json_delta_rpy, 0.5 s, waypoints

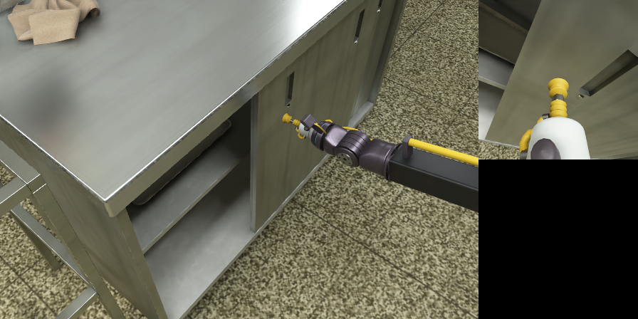R 712 -718 695, 68 -71 -15, -43 -56 71, 40. Camera 888 55 1511, -5 -62 -78, -100 9 -1

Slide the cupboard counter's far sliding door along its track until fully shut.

{"arm": {"position": {"x": 14.4, "y": -17.2, "z": -5.5}, "rotation": {"roll": -6.1, "pitch": -6.1, "yaw": 1.7}}}
